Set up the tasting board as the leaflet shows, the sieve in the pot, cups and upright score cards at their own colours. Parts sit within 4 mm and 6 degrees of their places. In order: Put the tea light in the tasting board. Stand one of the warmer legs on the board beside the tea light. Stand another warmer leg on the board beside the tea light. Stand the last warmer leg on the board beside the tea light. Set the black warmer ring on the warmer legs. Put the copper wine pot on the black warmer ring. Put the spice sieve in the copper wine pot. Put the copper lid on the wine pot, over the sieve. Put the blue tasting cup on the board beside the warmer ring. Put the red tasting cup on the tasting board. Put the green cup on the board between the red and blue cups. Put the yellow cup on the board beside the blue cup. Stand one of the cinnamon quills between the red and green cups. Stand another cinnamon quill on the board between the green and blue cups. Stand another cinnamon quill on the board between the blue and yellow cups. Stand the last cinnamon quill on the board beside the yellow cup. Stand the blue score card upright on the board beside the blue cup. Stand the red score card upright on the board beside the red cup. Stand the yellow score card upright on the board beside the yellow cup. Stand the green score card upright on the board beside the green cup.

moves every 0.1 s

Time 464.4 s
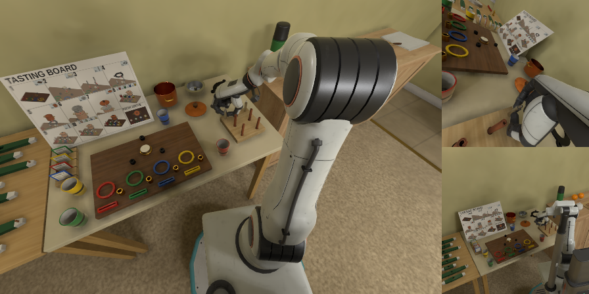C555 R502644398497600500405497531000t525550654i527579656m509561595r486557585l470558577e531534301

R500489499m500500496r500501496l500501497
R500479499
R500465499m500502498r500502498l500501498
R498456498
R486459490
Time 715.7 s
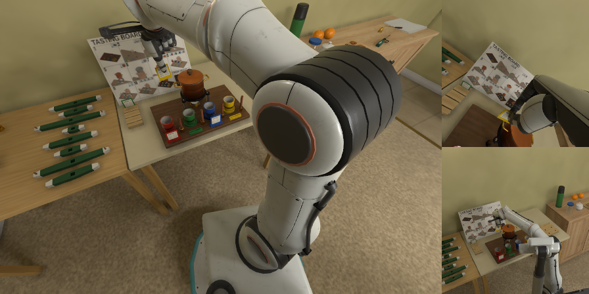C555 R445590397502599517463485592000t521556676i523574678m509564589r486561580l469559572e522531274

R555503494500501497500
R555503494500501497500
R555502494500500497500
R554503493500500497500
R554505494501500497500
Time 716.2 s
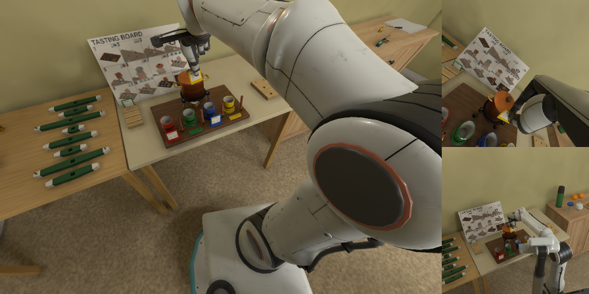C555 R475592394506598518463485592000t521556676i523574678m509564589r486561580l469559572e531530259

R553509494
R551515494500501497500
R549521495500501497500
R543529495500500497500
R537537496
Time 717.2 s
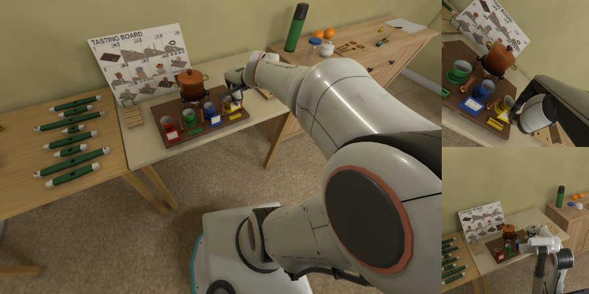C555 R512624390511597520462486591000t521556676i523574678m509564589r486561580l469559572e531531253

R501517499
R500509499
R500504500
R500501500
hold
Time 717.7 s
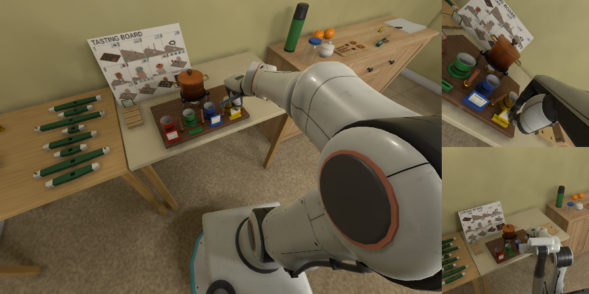C555 R513632390511597520462486591000t521556676i523574678m509564589r486561580l469559572e531530255

hold
hold
hold
R500500499
hold
R500500500
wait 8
R500500500
R500501500499501501500
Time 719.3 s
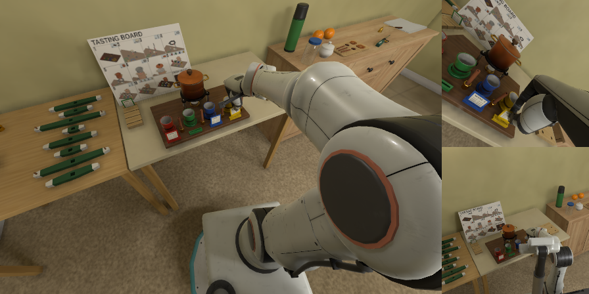C555 R512632390511597520462486591000t521556676i523574678m509564589r486561580l469559572e531530255

R500501500
R500501500
R500502500
R501503499
hold
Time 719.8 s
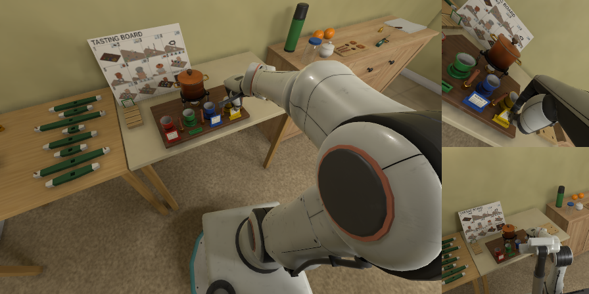C555 R512633390511598519463486592000t521556676i523574678m509564589r486561580l469559572e531530256

R500499500
R500499500
hold
hold
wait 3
R500501499
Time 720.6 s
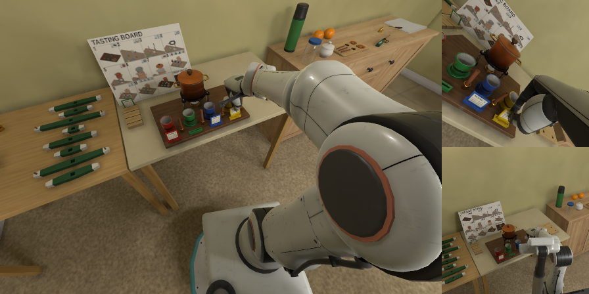C555 R512633390511598519463486592000t521556676i523574678m509564589r486561580l469559572e531530256

R500503499
R500504499t503514495
R500499500
R500499499
hold
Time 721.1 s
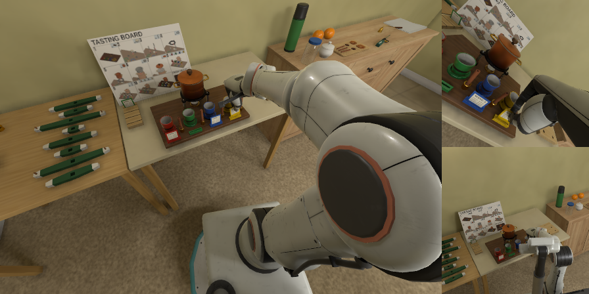C555 R512633390511598519463486592000t521556676i523575678m509564589r486561580l469559572e531530256

hold
hold
hold
R500498500
R500497500
R501497500
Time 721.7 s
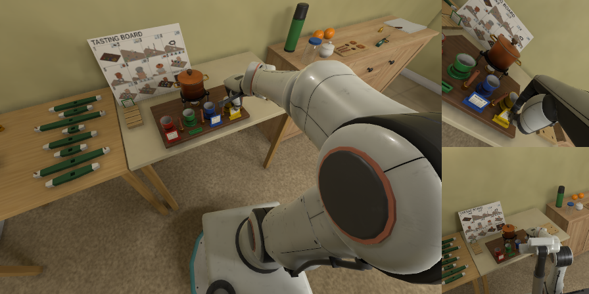C555 R512632390511598519463486592000t521556676i523575678m509564589r486561580l469559572e531530256

R501498500
hold
hold
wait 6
R500499499500500499500
R500500499
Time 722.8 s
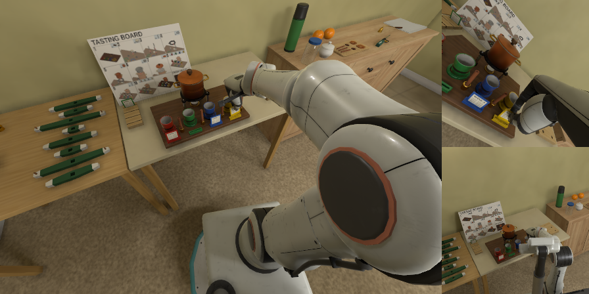C555 R512632390511598519463486592000t521556676i523575678m509564589r486561580l469559572e531530255

R500501500499500499500
hold
R500501500
R500502500
R500503500
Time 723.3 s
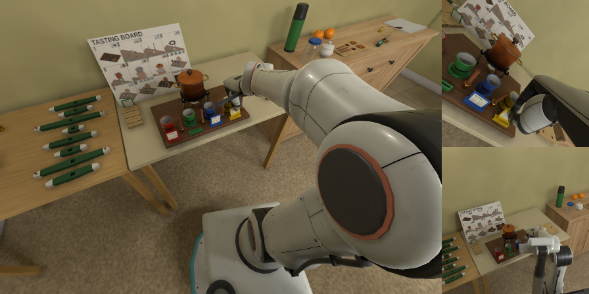C555 R512633390512598518463488592000t521556676i523575678m509564589r486561580l469559572e531530256

hold
hold
R500499499
R500497500
R501496500
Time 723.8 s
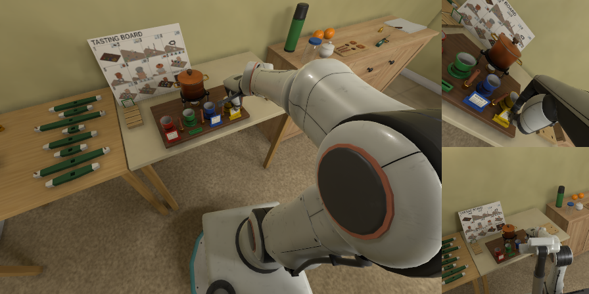C555 R512632390512598518463488592000t521556676i523575678m509564589r486561580l469559572e531530256

R501497499
hold
R500499499499500501500
hold
R501499500500500500500
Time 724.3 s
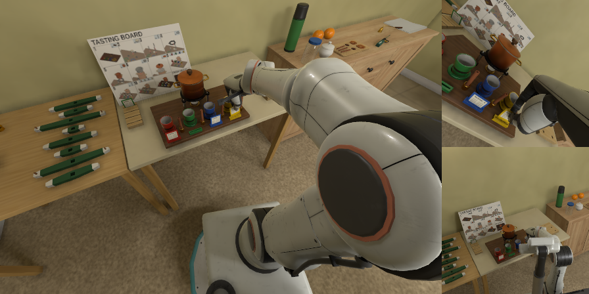C555 R512632390511598517463488592000t521556676i523575678m509564589r486561580l469559572e531530256

hold
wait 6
R500500500
R500501500500501500500
R500502499
R500502499
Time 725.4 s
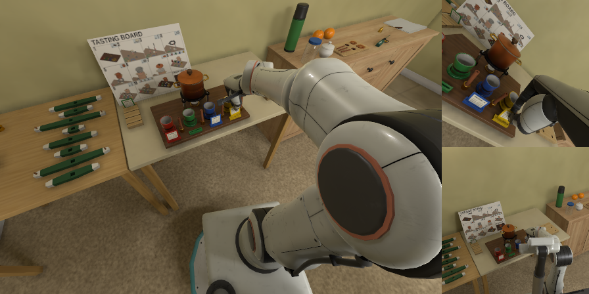C555 R512632390512598517464488592000t521556676i523575678m509564589r486561580l469559572e531530256

R501502500
R501502500
hold
R500500499
hold
hold
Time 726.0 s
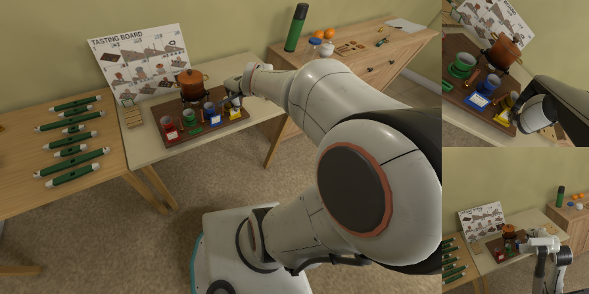C555 R512633390512598517464488592000t521556676i523575678m509564589r486561580l469559572e531530257

hold
R499501499
R498502499
R499502499
R500502499500499501500
R502503500498499503500
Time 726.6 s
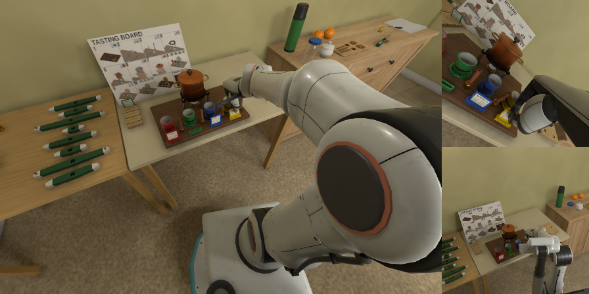C555 R512634390511598517463488592000t521556676i523575678m509564589r486561580l469559572e531530257

R504503501497500506500
R505503502497500507500
R505503502497500507500
R505503502497500507500
R505502502497500506500
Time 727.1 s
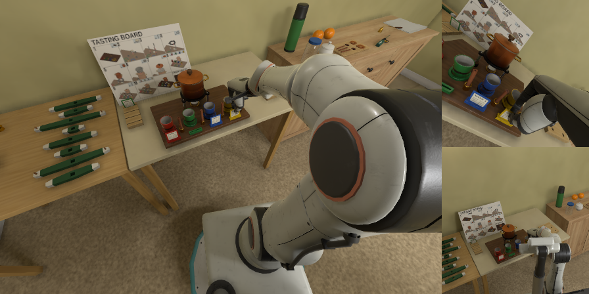C555 R513636390501599512464489593000t521556676i523575678m509564589r486561580l469559572e530530262

R503502501498500504500
hold
R500499499
hold
R500500500501500499500
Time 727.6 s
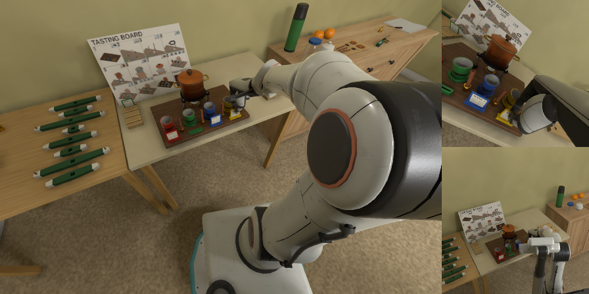C555 R514637391496599509465490593000t521556676i523575678m509564589r486561580l469559572e530530263

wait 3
Rt503511497i502489496
Rt501504499i501496499
Rt500499500i500501500
Rt500499500
Rt500498500i499502500
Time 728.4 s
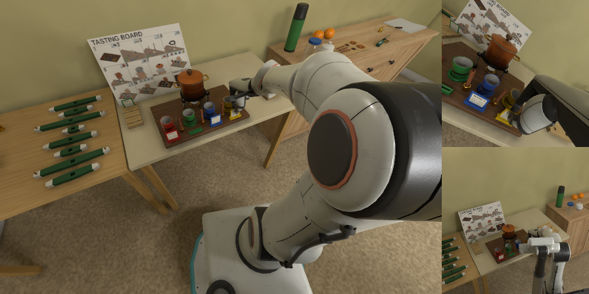C555 R514637391497599510465489593000t521554676i523576678m509564589r486561580l469559572e530530263

Rt500498500
Rt500496500i499504500
hold
Rt500499500i499505500m500497505r500497504l500500504
Rm500499505r500496506l500498505
R500498499t501500500m500499510r500498508l501497508
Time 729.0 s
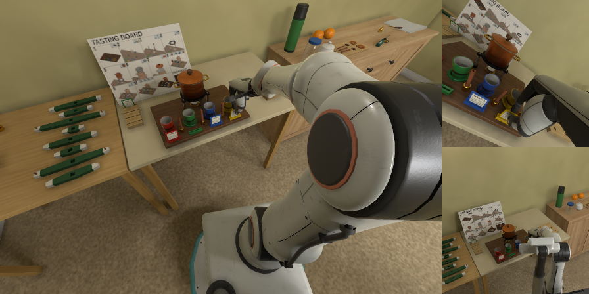C555 R514637391497599510465489593000t521551676i523581678m509562594r486558584l469558576e530530263

R500490499m500500506r500499505l501499505
R500479499i500501500l500501504
R497465500m499500503r500500503l500500502
R493455501r500500503l500500502
R487449502m500500503r500500503
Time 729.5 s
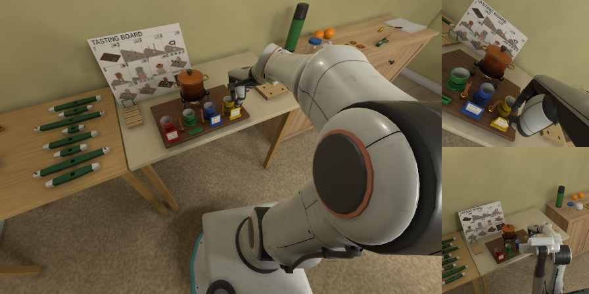C555 R512623391497599511465489593001t522550676i523583678m509562602r486557591l469557583e530530257

R480450503m500500503r500500503l501499501
R470457505m500500503l501499501
R461464506l501499501
R454475507500500500500
R450484508
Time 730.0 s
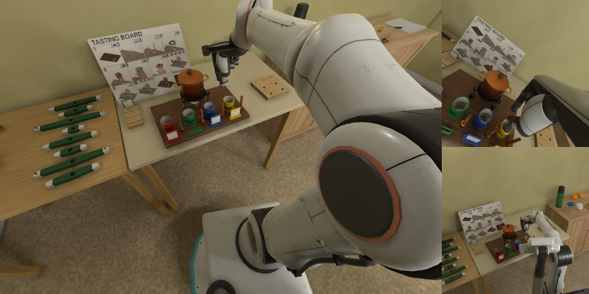C555 R494601394497599510465489593001t522550676i523583678m509562605r486557594l470556584e531530257

R447493508
R446498508
R447502508
R446503508
R446503508
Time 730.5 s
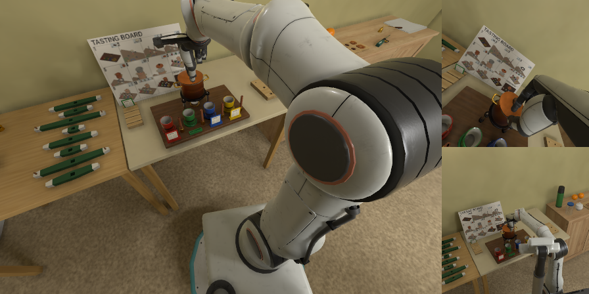C555 R465600399498599510465490593001t522550676i523583678m509562605r486557594l470556584e526531270

R446503508
R446504508502500502500
R447504507
R447503507
R447503508
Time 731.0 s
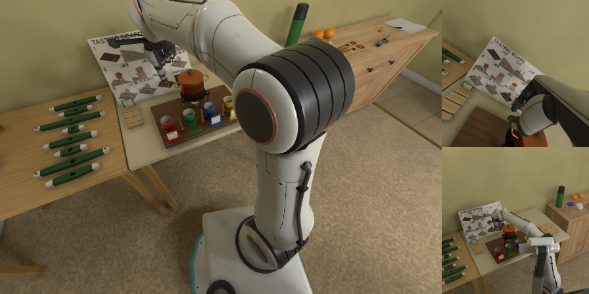C555 R434602404498599511465489593001t522550676i523583678m509562605r486557594l470556584e514535284

R448504508
R448504508
R448504508
R448505508
R449512508
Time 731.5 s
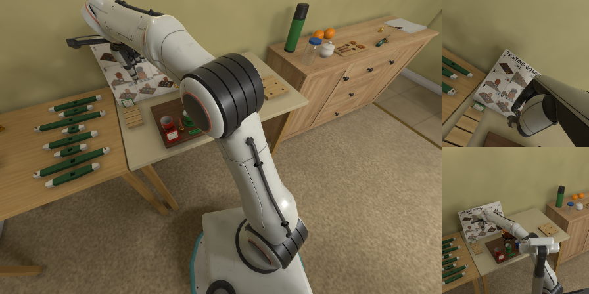C555 R405604408498599511465489593001t522550676i523583678m509562605r486557594l470556584e495546298

R452520508
R460531507
R468538505502499502500
R479542503
R489541502
